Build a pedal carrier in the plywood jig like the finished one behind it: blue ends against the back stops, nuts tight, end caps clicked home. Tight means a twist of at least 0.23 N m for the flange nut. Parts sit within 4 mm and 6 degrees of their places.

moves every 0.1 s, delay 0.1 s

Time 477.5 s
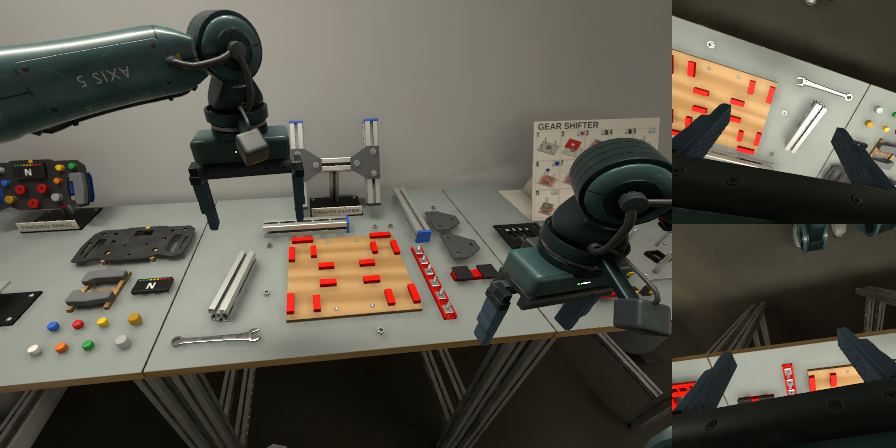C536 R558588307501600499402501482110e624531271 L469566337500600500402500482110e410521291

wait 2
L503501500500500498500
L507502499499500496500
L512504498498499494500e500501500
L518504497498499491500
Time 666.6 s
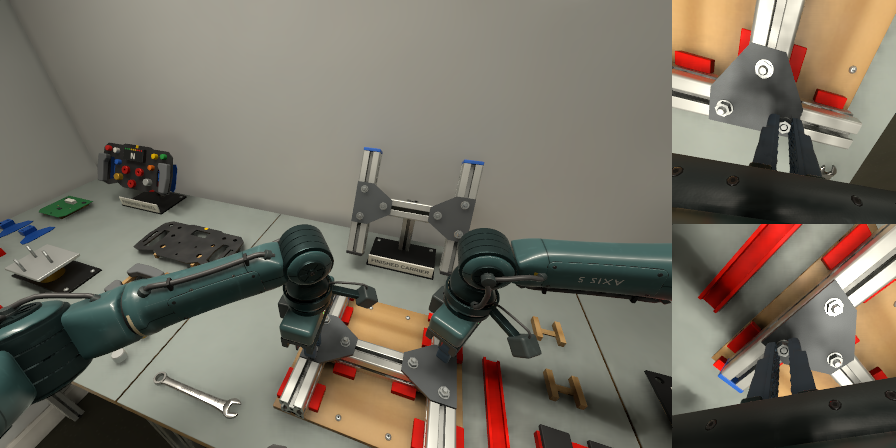C536 R544621317501600499427500432012e613553292 L488621320500600500471500404012e418574292

R500501500500562501500 L500501500500561500500
R500501500500562501500 L500501500500562500500
R500501500500562500500e500500500 L500501500500561500500
R500501500500562500500 L500501500500561500500
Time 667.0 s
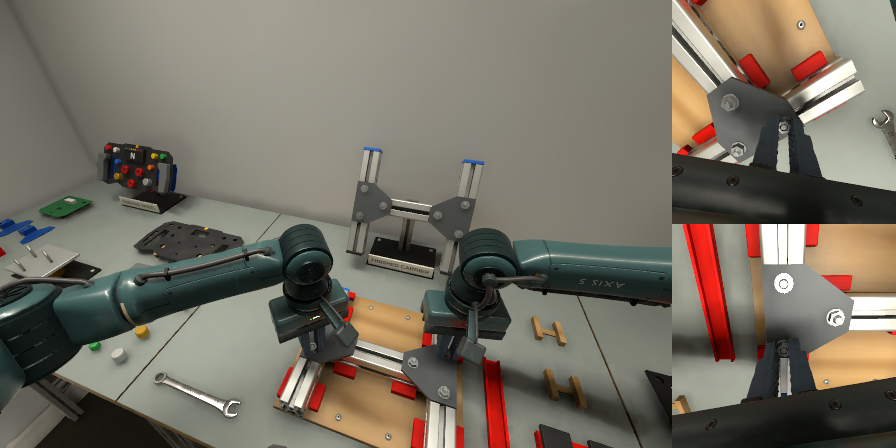C536 R544621317500600499402500521012e613554292 L487621320500600500405500469012e416569294

R500501500500562500500 L500501500499561500500
R500501500500561501500 L500501500499562500500e499489503
R500501500500562501500 L500501500500562500500
R500501500500562500500 L500501500500561500500
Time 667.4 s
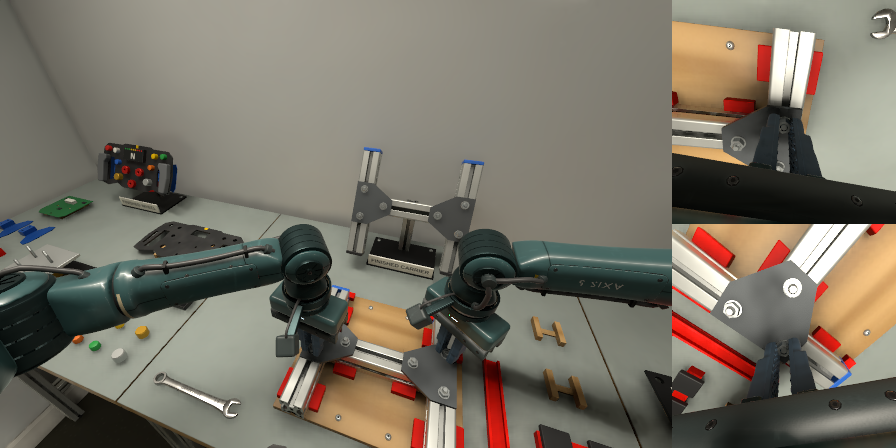C536 R544621317501600500454501589012e613555292 L487621320500600499415501553012e416565295

R500501501500561500500 L500501500500561500500
R499501501500561500500e499501500 L500501500500561500500e500490503
R499501501500561500500 L500501500500561500500
R500501500500561500500 L500501500500562500500
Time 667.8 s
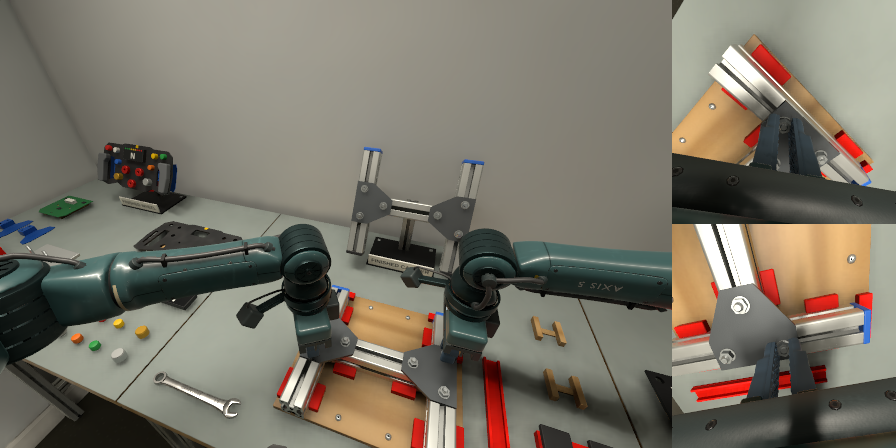C536 R544621317501600499540500592012e613556291 L487621320500600500487500599012e415561295

R500501500500562501500 L500501500500562500500
R500501500501562501500 L500501500500562500500
R499501501500561500500e500501500 L501501500500561500500e502492502
R499501501500561500500 L501501500500561500500
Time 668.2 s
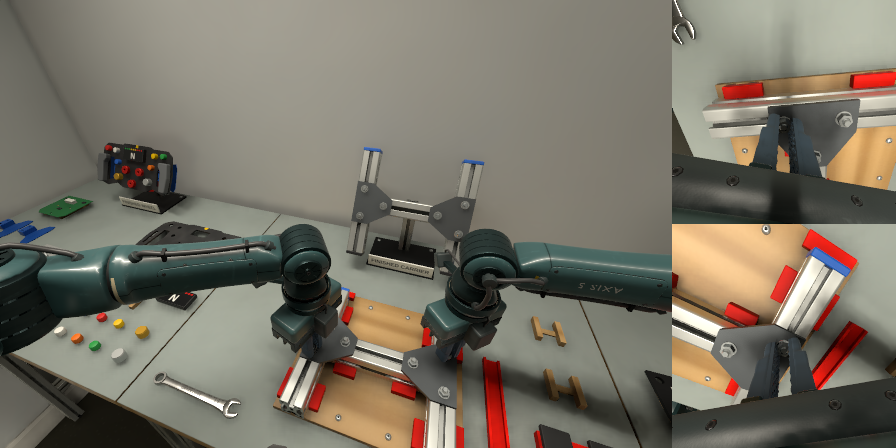C536 R544621317500600500596500527012e614558291 L487621320500600500569500573012e415559296

R499501501500562500500 L501501500500562500500
R500501500500562500500 L500501500500562500500
R500501500500561501500 L500501500500561500500
R500501500500561500500e500501500 L501501500500561500500e501494501
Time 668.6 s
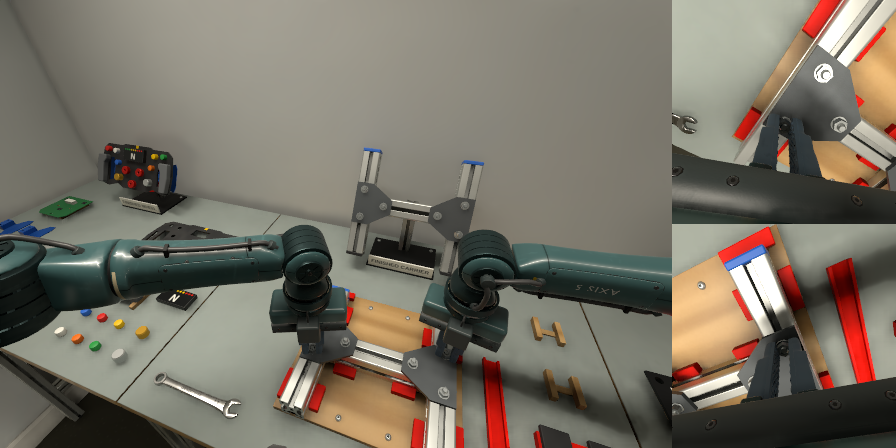C536 R544622317501600499582499443012e613559291 L487621320500600500600500493012e416556297

R500501501500557500500 L501501500500557500500
R500501501500537500500 L500501500500537500500
R500501500500515500500 L500501500500515499500
hold
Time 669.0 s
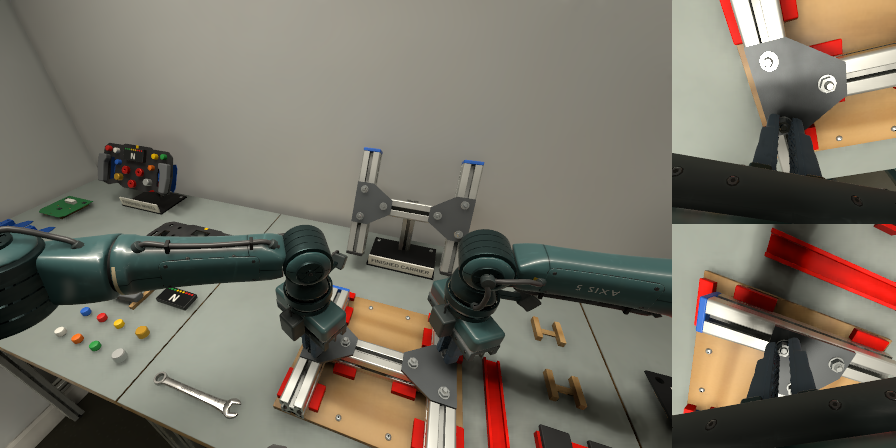C536 R544622317501600499522499402012e613559290 L487621320499600500569500427012e416554297

hold
R500501500500500500510 L500501500500499500510
R500501500500500500507 L500501500500499500507
hold
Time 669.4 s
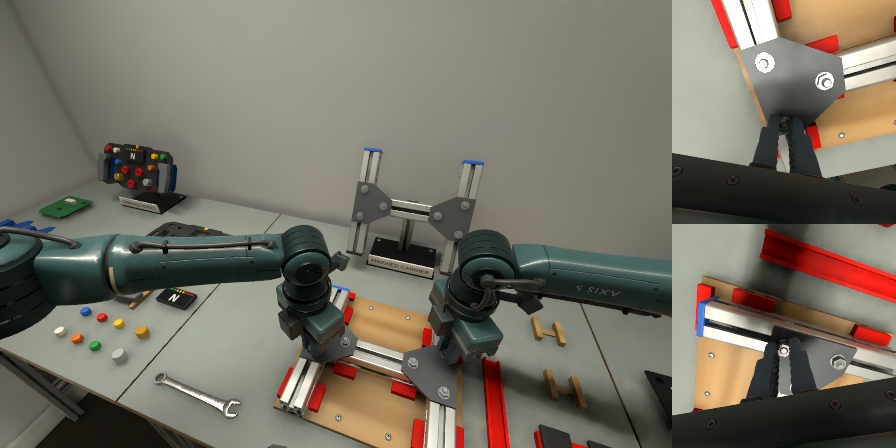C536 R544622317501600499519499402013e613560290 L487621320500600500567500425012e416554297

hold
R500500500500495500500 L501499500500496500500
R500499501500475500500 L500499500500476500500
R500499501500454500500 L500499500500454500500e500501500
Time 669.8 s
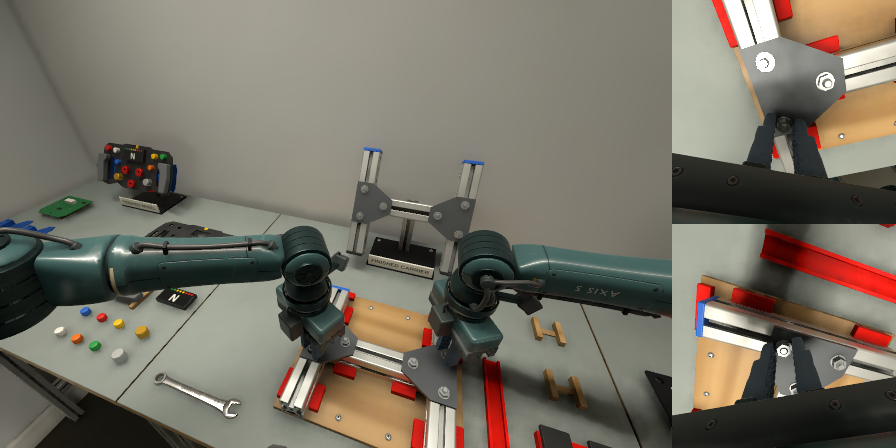C536 R544622317501600499521499402019e613560290 L487621320500600500568500427019e416554297

R500499500500442500500 L499499500500442500500
R500499500500439500500 L500499500500439500500
R500500500500439500500e499495502 L500500500500439500500
R500500500500440500500 L500500500500439500500
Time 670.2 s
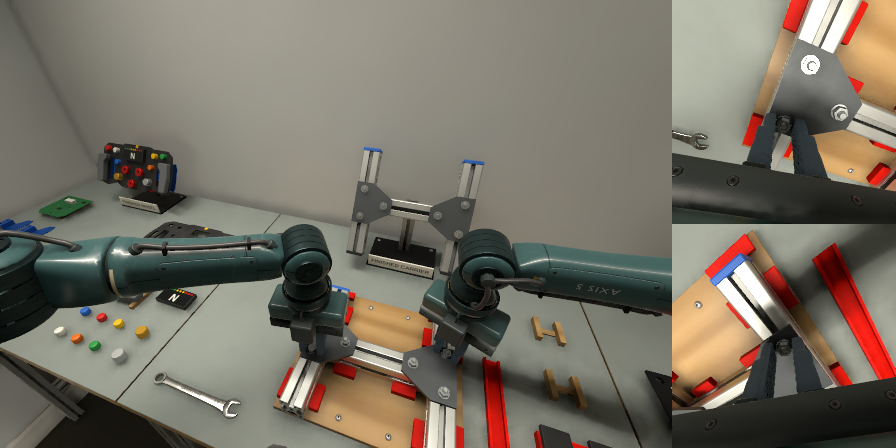C536 R544621317501600499582499443019e613559291 L487621320500600500600500493019e416556296

R500500500500440500500 L500500500500439500500e499504499
R500500500500439500500 L500501500500439500500
R500500500500439500500 L500500500500440500500
R500500500500439500500 L500500500500440500500
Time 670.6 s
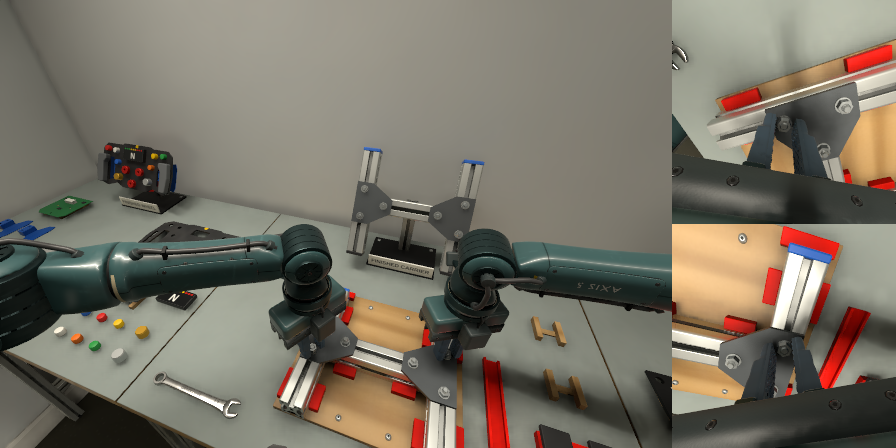C536 R544621317501600499599499515019e613557291 L487621320500600500577500564019e416558296

R500500500500439500500 L500500500500439500500e500505499
R500500500500440500500 L500500500500439500500
R500500500500439500500e500496501 L500500501500439500500
R500500500500439500500 L500500500500439500500
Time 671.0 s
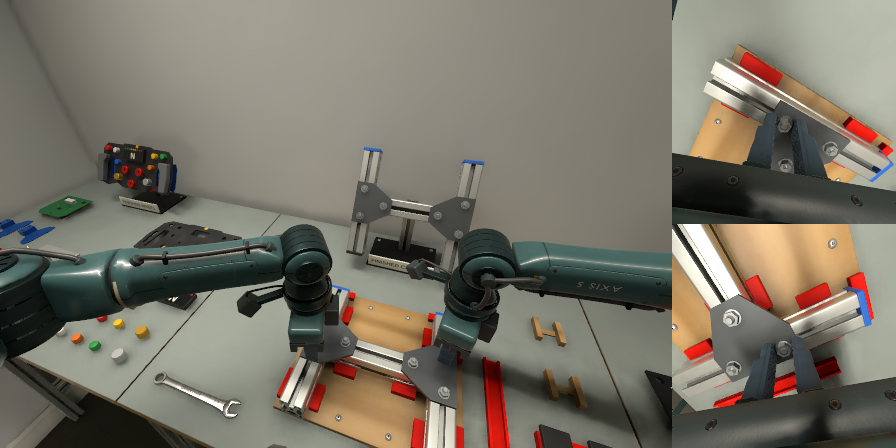C536 R544621317501600500552500586019e613557291 L487621320500600500501500600019e416561295

R500500500500439500500 L500500500500439500500
R500500500500439500500 L500500500500439500500e499506498
R500500500500439500500 L500501500500439500500
R500500500500440500500e500496501 L500500500500440500500
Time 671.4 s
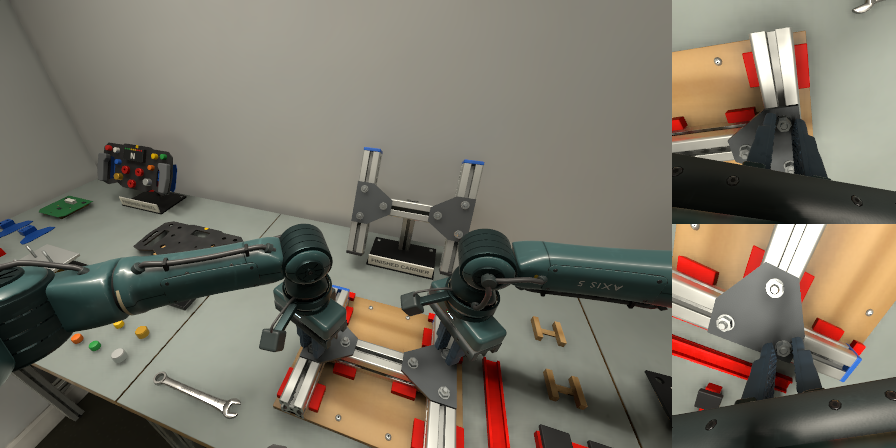C536 R544621317501600500468501595019e613555291 L487621320500600500424500565019e416564295

R500500500500440500500 L500500500500440500500
R500500500500439500500 L500500500500439500500
R500500500500439500500 L500500500500439500500e501509497
R500500500500439500500 L500500500500439500500
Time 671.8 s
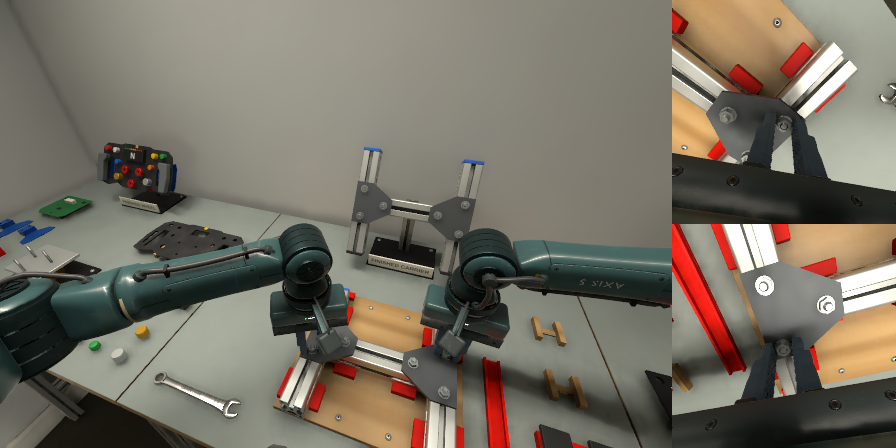C536 R544621317500600500403500526019e613554292 L487621320500600499404500473019e416568294

R500500500500439500500 L500500500500439500500
R500501500500443500481e499495502 L500501499500444500481
R500500500500463500500 L500500500501464500500
L500500500501486500500
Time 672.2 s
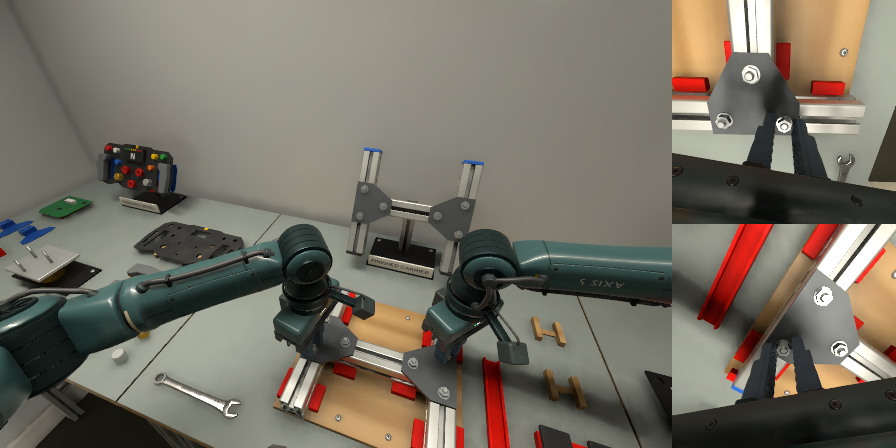C536 R544622317500600499412500452019e613553292 L487621320500600499449499414019e417573292

L500500500500497500500
R500500500500504500500 L500500500500504500500
R500500500500524500500 L500500500500525500500
R500500500500547500500 L500500500500547500500e498488504
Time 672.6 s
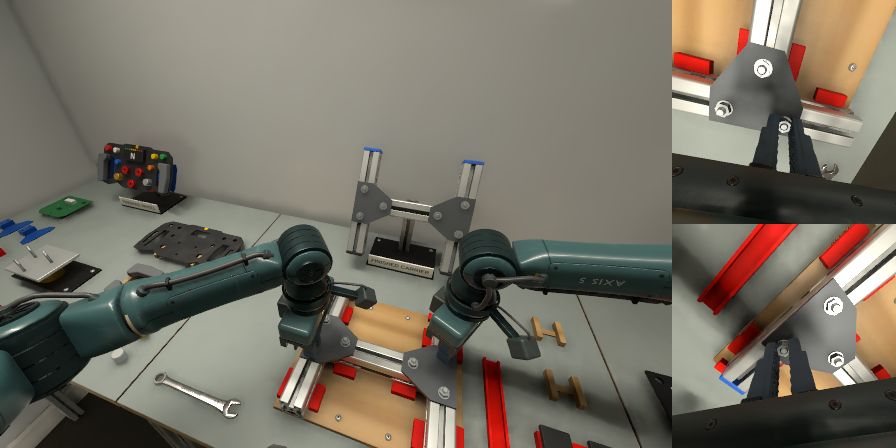C536 R544622317500600499425500434012e613553292 L487621320500600500469500405012e417574292

R500500500500559500500 L500500500500558500500
R500500500500560500500 L500500500500560500500
R500500500500560500500 L500500500500560500500
R500500500500561500500 L500500500500561500500e499488504
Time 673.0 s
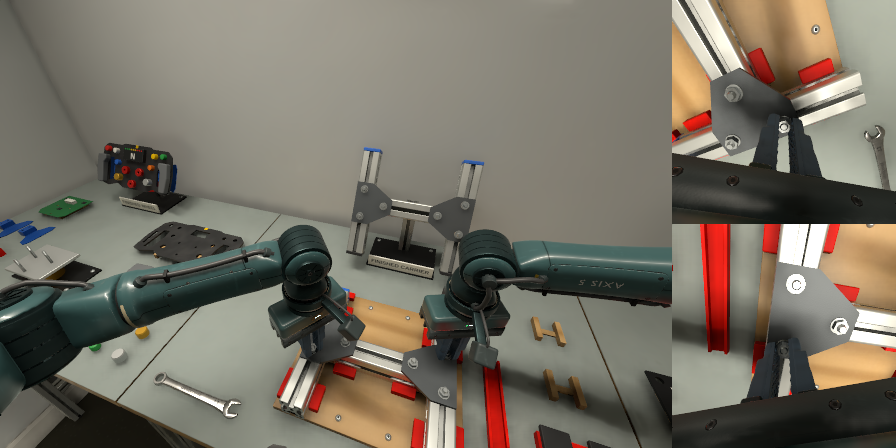C536 R544622317500600499400500505012e613554292 L487621320500600500412500453012e416569293

R499500500500561500500 L500500500500561500500
R499500500500561500500e501500500 L500500500500561500500
R499500500500560501500 L500500500500561500500
R499500501500561501500 L500500500500561500500
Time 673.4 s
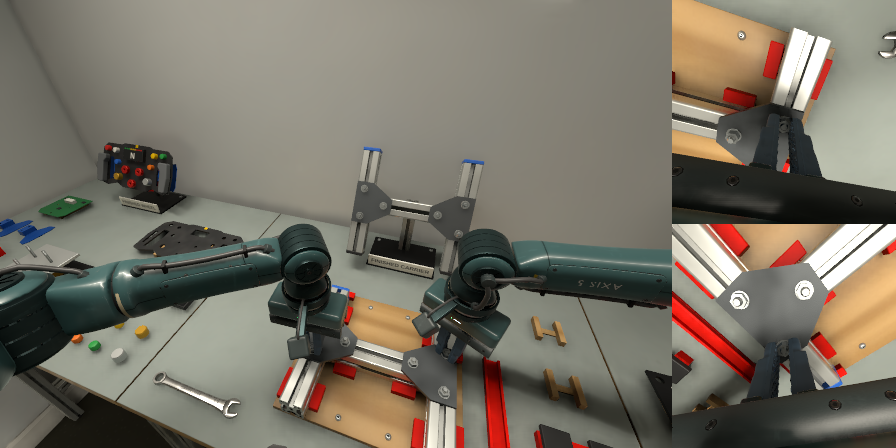C536 R544622317501600499439501579012e613555292 L487621320500600500407501537012e416565294

R499500501500561501500 L500500500500561500500
R499500501500561500500 L500500500500560500500e501489503
R499500500501561500500 L500500500500560500500
R499500500501560500500e502500499 L500500500500561500500
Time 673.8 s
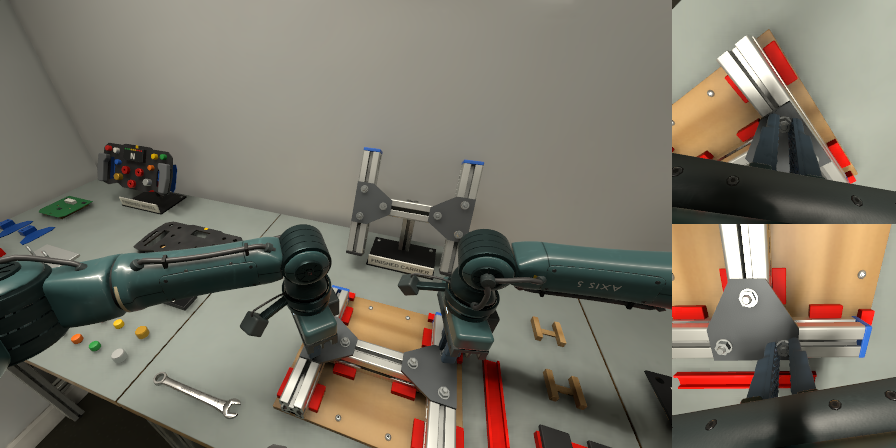C536 R544622317501600499511501599012e613556291 L487621320500600499459501591012e416561295

R499500500500560501500 L500500500500561500500
R499500500500561501500 L500500500500561500500
R500500501500561500500 L500500500500560500500
R500500501500561500500 L500500500500561500500e499492501
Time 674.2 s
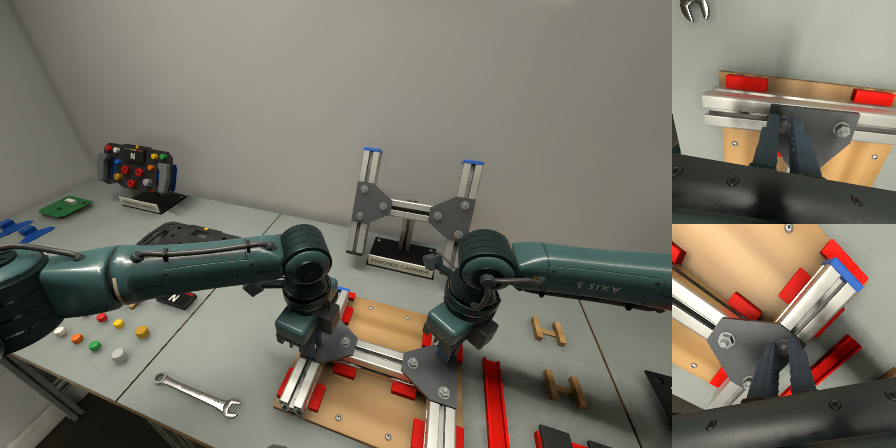C536 R544622317501600499589500546012e613557291 L487621320500600499553501585012e416559296

R500500501500561500500 L500500500500561500500
R500500500501561500500 L500500500500561500500
R499500500501561500500e500500500 L500500500500561500500
R499500500500561500500 L500500500500561500500
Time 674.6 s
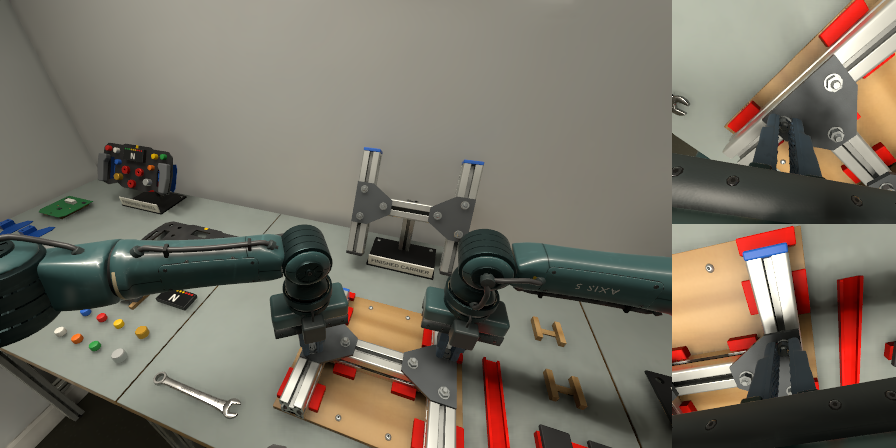C536 R544622317501600499592499462012e613559291 L487621320500600500599500514012e416556296

R500500500500561501500 L500500500500561500500
R500500500500557501500 L500500500500557500500e500493501
R500500500500536500500 L500500500500537500500
R499500500500514500500
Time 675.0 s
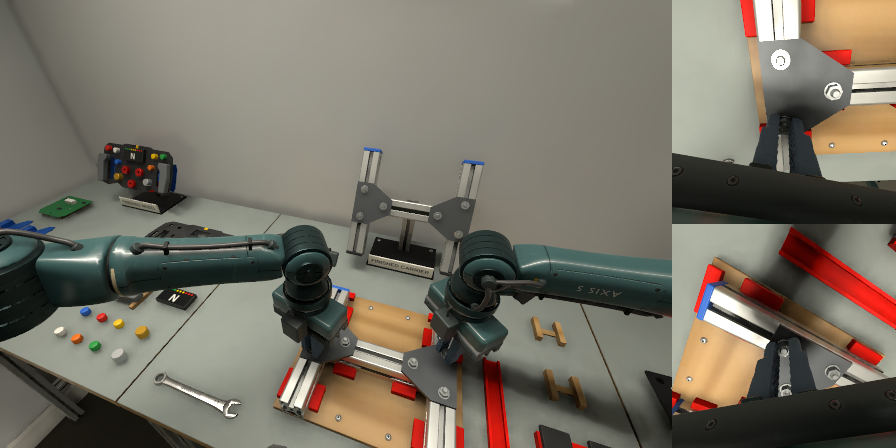C536 R544622317500600500532500405012e614559290 L487621320500600500576500435012e416554297

hold
R500500500500500500500
R500500500500500500510 L500500500500500500510
R500500500500500500507 L500500500500500500507
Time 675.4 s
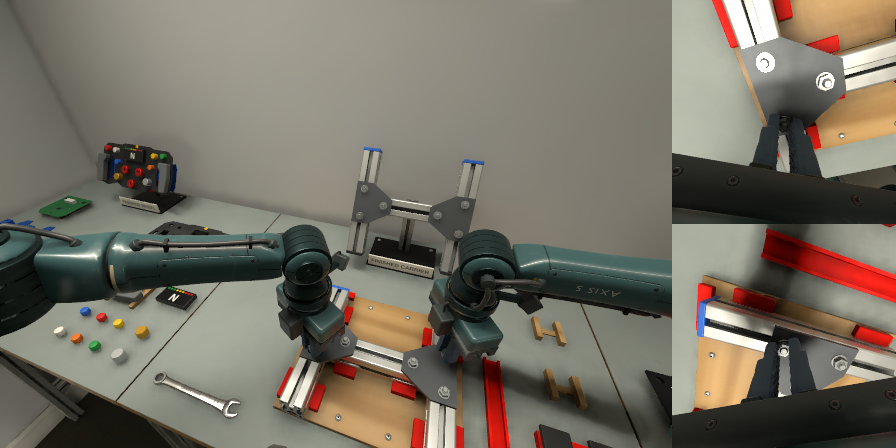C536 R544622317501600500520500402012e613560290 L487621320500600500567500426012e416553297

hold
hold
R500500499500496500500 L500500500500496500500
R500500499500476500500 L500500500500476500500
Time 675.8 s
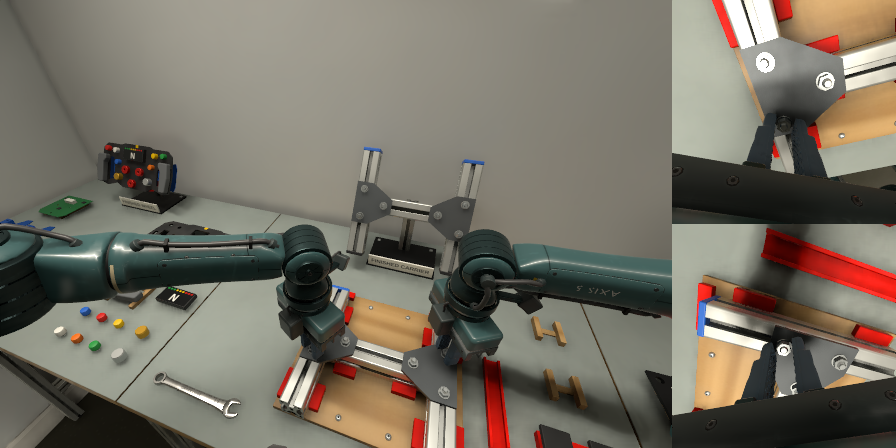C536 R544622318501600500520500402019e613560290 L487621320500600500567500426019e416553297

R500500500500454500500 L500500499500454500500
R500500500500442500500e499494502 L500500500500442500500
R500500500500439500500 L500500500500439500500
R500499500500439500500 L500500500500439500500e499504499
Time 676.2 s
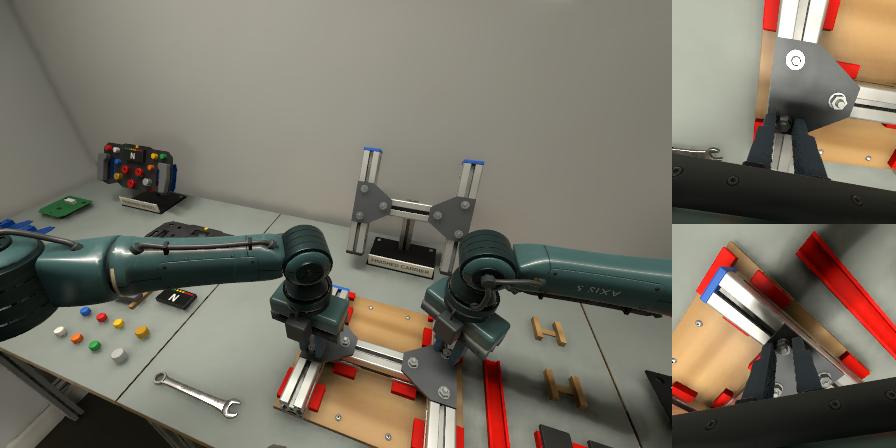C536 R544622317500600500559500419019e613559290 L487621319500600500592500461019e416555297

R500500500500439500500 L500500500500439500500
R500500500500439500500 L500500500500440500500
R500500500500439500500 L500501500500439500500
R500500500501440500500 L500500500500439500500e499504499
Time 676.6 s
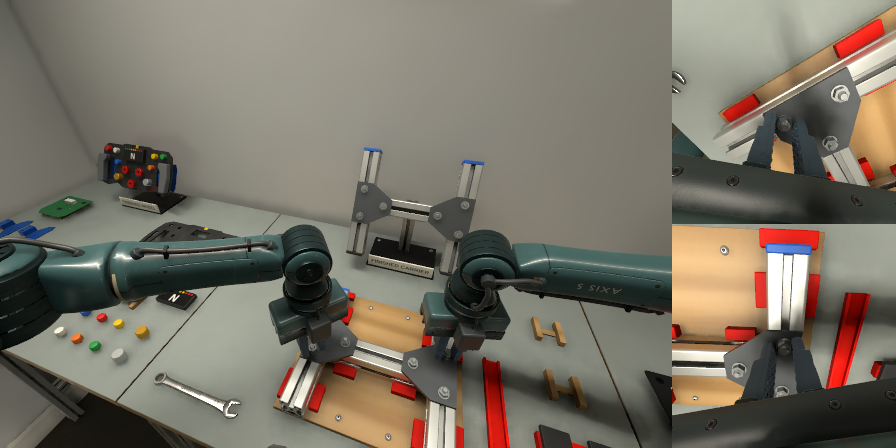C536 R544622317500600499600500505019e613558291 L487621320500600499584500555019e416558296

R500500500501439500500 L500500500500439500500
R501500500500439500500e500495501 L500500500500439500500
R500500500500439500500 L500500500500440500500
R500500501500440500500 L500500500500440500500
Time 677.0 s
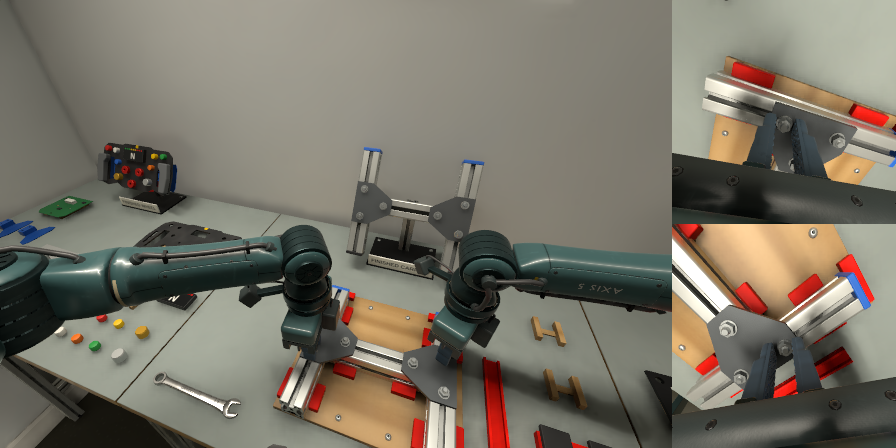C536 R544622317500600500569500573019e613557291 L487621320500600499522500598019e416560296

R500500500500440500500 L500500500500439500500e500505499
R500500500500439500500 L500500499500439500500
R500500500500439500500 L500500500500440500500
R500500500500439500500e499495502 L500500500500440500500
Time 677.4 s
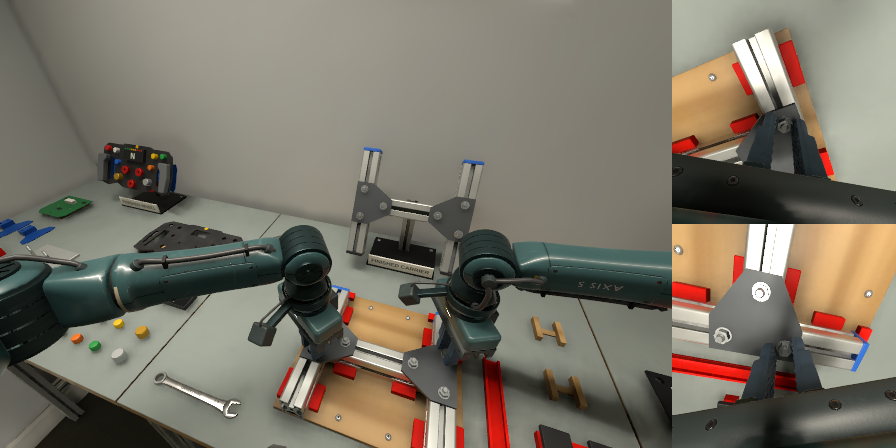C536 R544622317500600499478501598019e613556291 L487621319500600500431500573019e416563295

R500500500500440500500 L500500500500439500500
R500500500501440500500 L500500500500439500500
R500500500500439500500 L500500500500439500500e500509497
R500500500500439500500 L500500500500439500500
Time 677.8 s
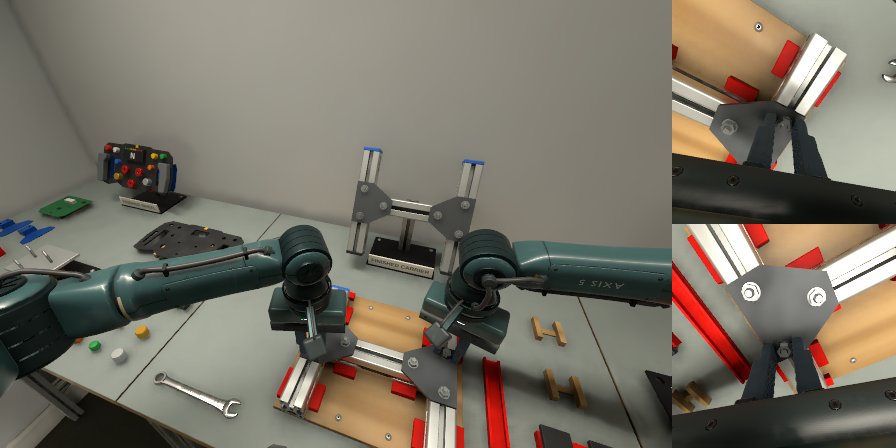C536 R544622317500600500411500546019e613554292 L487621319500600500400500494019e416567294

R500500500500439500500 L500500500500439500500
R500500500500440500500 L500501500500440500500
R500500500500443500481e499496502 L500500500500443500481e502509497
R500500500500463500500 L500500500500464500500
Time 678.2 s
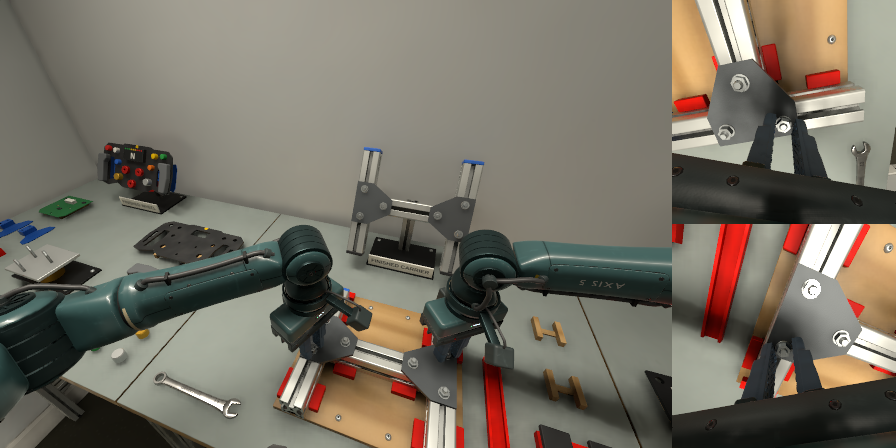C536 R544622317500600499408500462019e613554292 L487621320500600500440500420019e417572292

L500500500500486500500
hold
R500500500500504500500 L500500500500504500500
R500500500500524500500 L500500500500524500500
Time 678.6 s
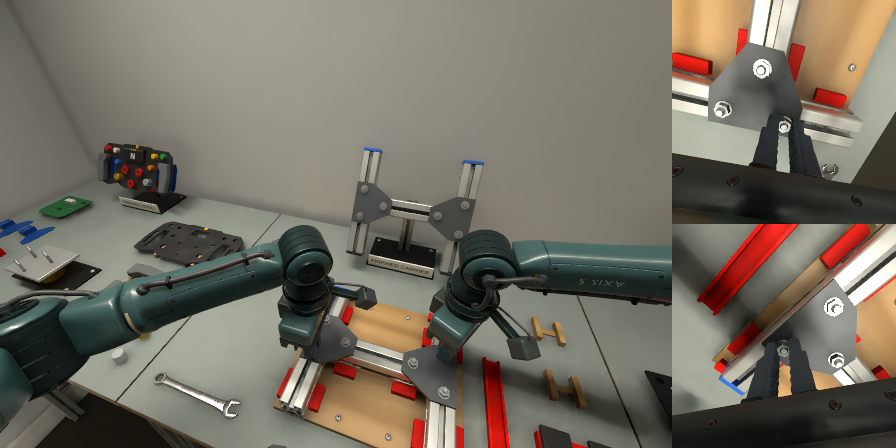C536 R544622317500600499425500434012e613553292 L487621320500600499469500405012e417573292

R500500500500546500500 L500500500500546500500
R500500500500558500500 L500500500500558500500
R500500500500561500500 L500500500500561500500e497487504
R500500500500561500500 L500501500500561500500
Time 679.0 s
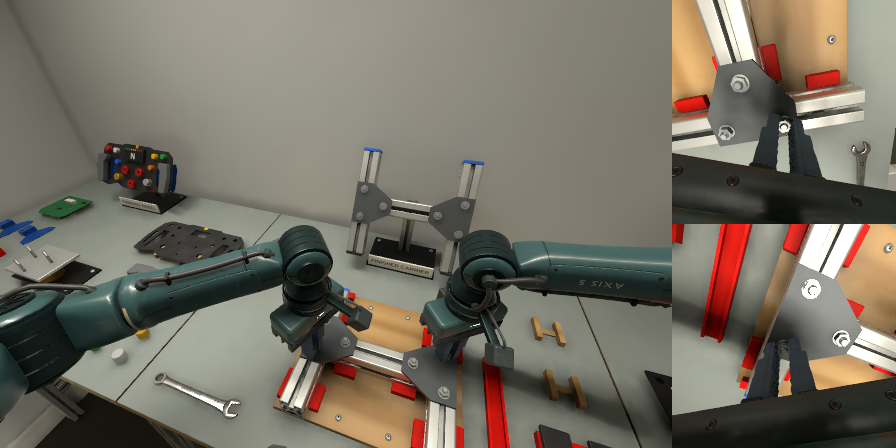C536 R544622317500600499402500482012e613554292 L487621320500600500425500434012e417571293

R500500500500561500500e500500500 L500501500500561500500
R500500500500561500500 L500500500500561500500
R500500500500561500500 L500500500500561500500
R500500500500560500500 L500500500500560500500
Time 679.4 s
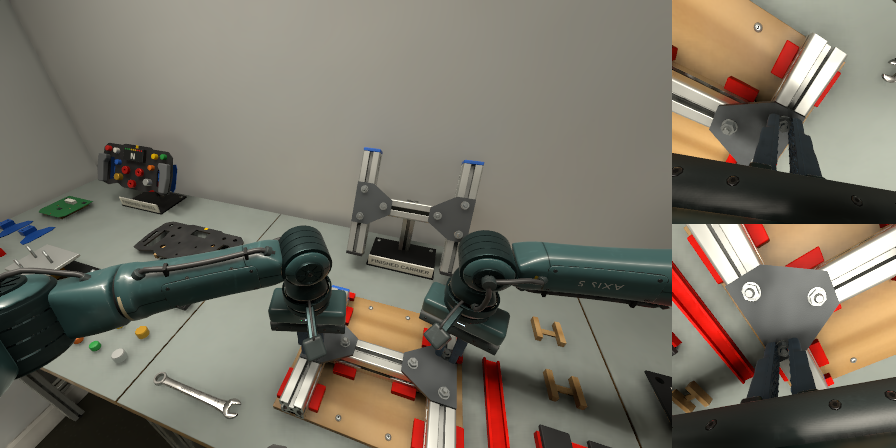C536 R544622317501600500424501564012e613555292 L487621320500600500401500516012e416566294

R500500500500560501500 L500500500500560500500e500489503
R500500500500561501500 L500500500500561500500
R499500501500561500500e501501500 L500501500500561500500
R499500501500561500500 L500500500500561500500
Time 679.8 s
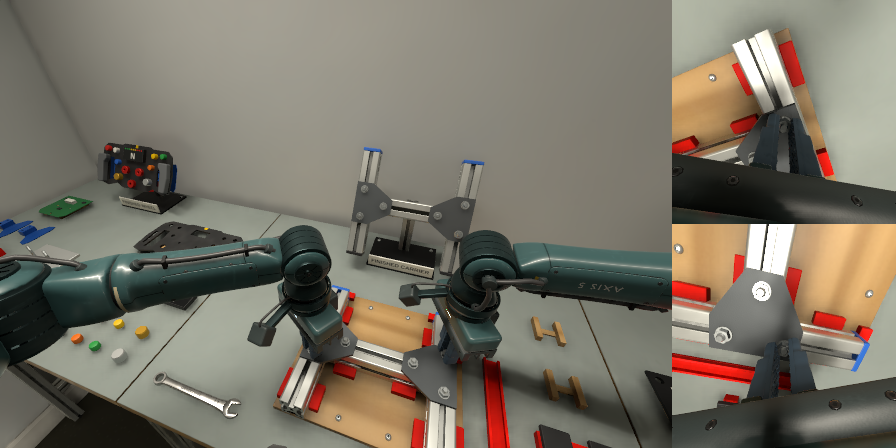C536 R544622317500600499489501599012e614556291 L487621320500600500439501580012e415562295

R499500501500561500500 L500500500500561500500
R500500500500561500500 L500500500500561500500
R500500500500561500500e501500499 L500500500500561500500e500491502
R500500500501561500500 L500500500500560500500
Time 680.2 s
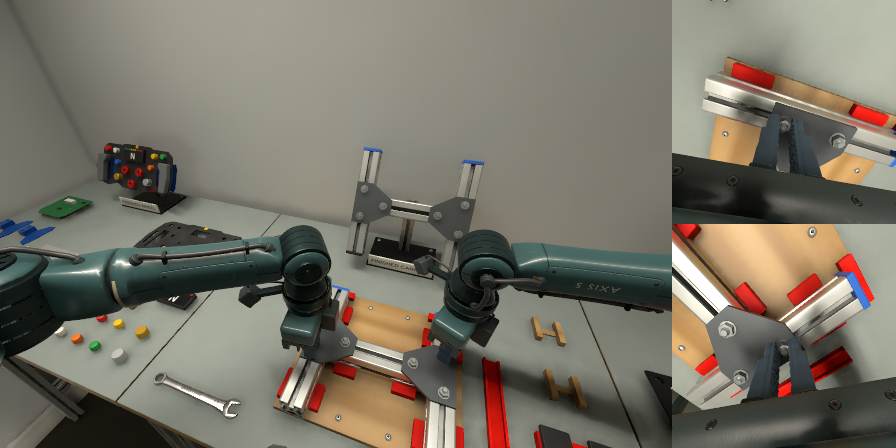C536 R544622317501600499577500564012e613557291 L487621320500600500533500594012e415560296

R500500500501561500500 L500501500500561500500
R500500500500561500500 L500501500500561500500
R500500500500561500500 L500500500500561500500
R500500500500560500500 L500500500500560500500e500493501
